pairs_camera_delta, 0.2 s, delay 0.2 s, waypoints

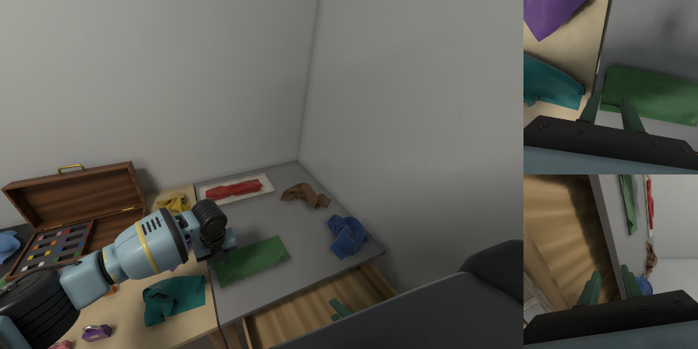R 197 363 517, -31 -8 95, -17 -98 -13, 36. L -131 272 604, -1 80 60, 92 -23 31, 36. Base. Head -17 37. Camera 1458, 0 -80 -60

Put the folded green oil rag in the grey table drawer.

R: position x=-30 y=-43 z=+40 rotation rx=-7.1 ry=+1.9 rz=+3.9 | L: position x=+0 y=+1 z=+0 | base forward=+0 left=+0 turn_left=+0.0
